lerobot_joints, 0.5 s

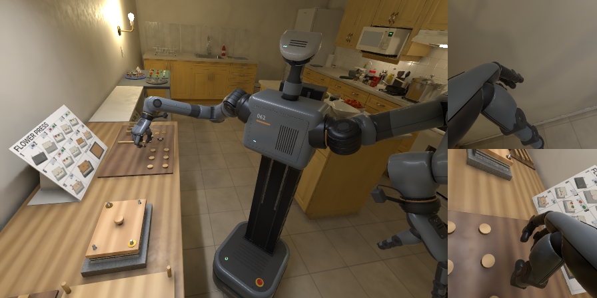R joints -37 43 52 110 81 -76 -34, 283 -627 956, 1 0 -100, 99 12 1, 19, tips 17 22 108, 26 71 109, 6 44 75, -13 40 67. L joints 61 136 -60 130 -97 72 -99, 379 443 1116, -1 0 -100, -50 -87 1, 96, tips 17 13 122, 29 -106 123, 6 -107 125, -18 -107 121. Torso joints 693. Camera 839 223 1548, -72 -45 -53, -57 82 8
{"right_j1.pos": -37.2, "right_j2.pos": 43.3, "right_j3.pos": 51.9, "right_j4.pos": 109.8, "right_j5.pos": 80.8, "right_j6.pos": -76.0, "right_j7.pos": -34.4, "right_grip.pos": 20, "right_thumb_x.pos": 17.5, "right_thumb_y.pos": 21.9, "right_thumb_z.pos": 107.7, "right_index_x.pos": 26.2, "right_index_y.pos": 70.8, "right_index_z.pos": 108.8, "right_middle_x.pos": 5.6, "right_middle_y.pos": 43.8, "right_middle_z.pos": 74.5, "right_ring_x.pos": -13.1, "right_ring_y.pos": 40.4, "right_ring_z.pos": 66.6, "left_j1.pos": 61.0, "left_j2.pos": 135.8, "left_j3.pos": -60.3, "left_j4.pos": 130.0, "left_j5.pos": -97.1, "left_j6.pos": 71.7, "left_j7.pos": -99.0, "left_grip.pos": 100, "left_thumb_x.pos": 16.9, "left_thumb_y.pos": 12.6, "left_thumb_z.pos": 122.0, "left_index_x.pos": 29.1, "left_index_y.pos": -106.0, "left_index_z.pos": 123.5, "left_middle_x.pos": 5.6, "left_middle_y.pos": -106.9, "left_middle_z.pos": 124.6, "left_ring_x.pos": -18.0, "left_ring_y.pos": -107.0, "left_ring_z.pos": 121.0, "t1.pos": 692.9}

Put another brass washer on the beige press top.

{"right_j1.pos": -42.9, "right_j2.pos": 40.1, "right_j3.pos": 63.5, "right_j4.pos": 96.5, "right_j5.pos": 86.2, "right_j6.pos": -80.0, "right_j7.pos": -48.5, "right_grip.pos": 20, "right_thumb_x.pos": 17.6, "right_thumb_y.pos": 22.0, "right_thumb_z.pos": 107.6, "right_index_x.pos": 26.3, "right_index_y.pos": 70.8, "right_index_z.pos": 108.7, "right_middle_x.pos": 5.6, "right_middle_y.pos": 43.8, "right_middle_z.pos": 74.6, "right_ring_x.pos": -13.2, "right_ring_y.pos": 40.1, "right_ring_z.pos": 66.2, "left_j1.pos": 61.0, "left_j2.pos": 135.8, "left_j3.pos": -60.3, "left_j4.pos": 130.1, "left_j5.pos": -97.1, "left_j6.pos": 71.7, "left_j7.pos": -99.0, "left_grip.pos": 100, "left_thumb_x.pos": 16.8, "left_thumb_y.pos": 12.6, "left_thumb_z.pos": 122.0, "left_index_x.pos": 29.1, "left_index_y.pos": -106.0, "left_index_z.pos": 123.5, "left_middle_x.pos": 5.6, "left_middle_y.pos": -106.9, "left_middle_z.pos": 124.6, "left_ring_x.pos": -18.0, "left_ring_y.pos": -107.0, "left_ring_z.pos": 121.0, "t1.pos": 692.9}
